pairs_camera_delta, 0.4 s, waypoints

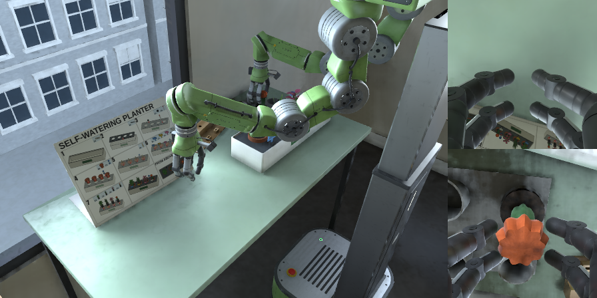R 157 -232 1654, 1 79 61, -46 55 -70, 45, tips 18 -31 147, 18 30 147, -18 31 147, -18 -31 147. L -103 70 1126, 1 79 61, -45 55 -71, 16, tips 19 16 147, 18 -16 146, -18 -16 147, -18 16 146. Base. Camera 1744, 0 -79 -61

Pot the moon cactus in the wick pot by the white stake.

R: position x=+0 y=+7 z=+5 rotation rx=+0.1 ry=-0.2 rz=+0.2 grip=-2 thumb thumb_x=+0 thumb_y=+2 thumb_z=+0 index index_x=+0 index_y=-2 index_z=+0 middle middle_x=+0 middle_y=-2 middle_z=+0 ring ring_x=+0 ring_y=+2 ring_z=+0 | L: position x=+0 y=+0 z=+0 grip=+1 thumb thumb_x=+0 thumb_y=+0 thumb_z=-1 index index_x=+0 index_y=+0 index_z=+0 middle middle_x=+0 middle_y=+0 middle_z=+0 ring ring_x=+0 ring_y=+0 ring_z=+0 | base forward=+0 left=+0 turn_left=+0.0
